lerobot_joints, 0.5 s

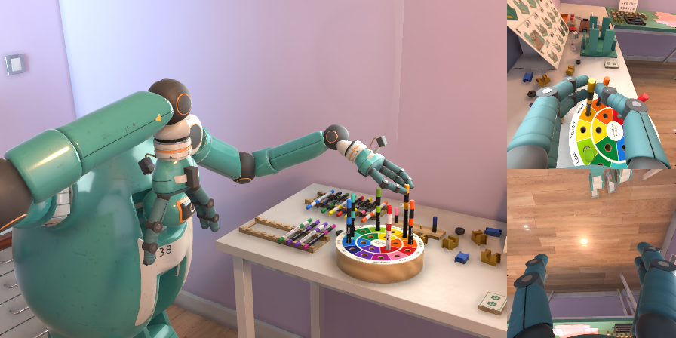R joints 107 77 -60 128 122 -99 0, 303 -189 334, 0 0 -100, 18 98 0, 126, tips 0 -75 146, 12 74 147, -12 74 147. L joints 8 55 25 99 75 -54 71, 522 512 193, 86 -21 -46, -22 -98 3, 6, tips 0 12 146, 12 -11 147, -12 -11 146. Torso joints 478. Base. Camera 829 -924 764, -44 84 -33, 89 45 -5
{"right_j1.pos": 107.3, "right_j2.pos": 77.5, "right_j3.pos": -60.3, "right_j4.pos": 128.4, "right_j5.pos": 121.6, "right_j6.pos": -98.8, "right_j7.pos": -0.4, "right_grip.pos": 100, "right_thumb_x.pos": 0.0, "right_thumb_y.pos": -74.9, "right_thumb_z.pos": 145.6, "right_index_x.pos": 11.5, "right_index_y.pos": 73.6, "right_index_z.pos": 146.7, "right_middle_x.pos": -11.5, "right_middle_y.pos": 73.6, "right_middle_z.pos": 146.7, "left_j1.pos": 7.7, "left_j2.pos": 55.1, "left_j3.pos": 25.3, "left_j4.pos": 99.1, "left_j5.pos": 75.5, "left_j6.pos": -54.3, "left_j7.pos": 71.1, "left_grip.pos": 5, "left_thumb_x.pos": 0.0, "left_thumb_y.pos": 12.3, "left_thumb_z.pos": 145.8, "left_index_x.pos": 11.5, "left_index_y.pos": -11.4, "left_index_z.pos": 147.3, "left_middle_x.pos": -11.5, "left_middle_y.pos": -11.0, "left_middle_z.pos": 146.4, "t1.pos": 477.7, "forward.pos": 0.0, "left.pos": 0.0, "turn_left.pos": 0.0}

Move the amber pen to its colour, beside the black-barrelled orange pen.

{"right_j1.pos": 107.3, "right_j2.pos": 77.5, "right_j3.pos": -60.3, "right_j4.pos": 128.4, "right_j5.pos": 121.6, "right_j6.pos": -98.8, "right_j7.pos": -0.4, "right_grip.pos": 100, "right_thumb_x.pos": 0.0, "right_thumb_y.pos": -74.9, "right_thumb_z.pos": 145.6, "right_index_x.pos": 11.5, "right_index_y.pos": 73.6, "right_index_z.pos": 146.8, "right_middle_x.pos": -11.5, "right_middle_y.pos": 73.6, "right_middle_z.pos": 146.8, "left_j1.pos": 6.9, "left_j2.pos": 52.6, "left_j3.pos": 24.0, "left_j4.pos": 97.7, "left_j5.pos": 75.2, "left_j6.pos": -52.1, "left_j7.pos": 67.8, "left_grip.pos": 0, "left_thumb_x.pos": 0.0, "left_thumb_y.pos": 6.0, "left_thumb_z.pos": 143.1, "left_index_x.pos": 11.5, "left_index_y.pos": -6.6, "left_index_z.pos": 146.0, "left_middle_x.pos": -11.5, "left_middle_y.pos": -8.0, "left_middle_z.pos": 145.2, "t1.pos": 477.7, "forward.pos": -0.1, "left.pos": 0.0, "turn_left.pos": 0.0}
